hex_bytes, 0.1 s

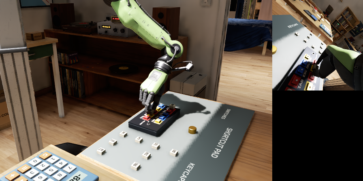R 54 386 780, -12 99 5, -60 -3 -80, 12, tips 15 27 124, 15 66 126, 6 43 68, -10 41 61. Base. Camera 445, 0 37 93, 100 0 0

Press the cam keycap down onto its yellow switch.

7F47F97DA7D97FB805DFB8008008008008008008008008008007FD80D800800800
